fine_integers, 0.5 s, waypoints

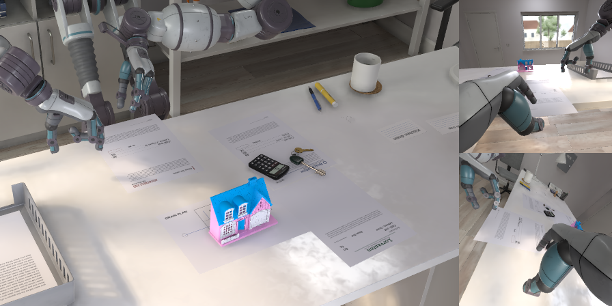R 723 -371 88, -1 0 -100, 34 94 0, 56, tips 21 6 153, 22 111 154, 8 54 93. L 532 -162 40, 35 -49 -80, -94 -19 -30, 25, tips 22 -27 153, 22 -89 155, 9 -54 93. Camera 2104 -780 1106, -69 42 -59, 49 87 5
72329,-37068,8777,-5389,-30849,-3,5646,2148,563,15344,2153,11054,15423,839,5443,9325,53192,-16155,4032,21208,-19128,9406,2484,2154,-2665,15320,2240,-8947,15453,854,-5432,9285

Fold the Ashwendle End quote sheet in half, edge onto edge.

72304,-37033,8775,-5388,-30847,-8,5686,2147,557,15346,2115,11122,15526,830,5422,9335,53275,-17947,1794,20856,-20121,12561,2484,2123,-2590,15338,2174,-8919,15476,821,-5428,9285
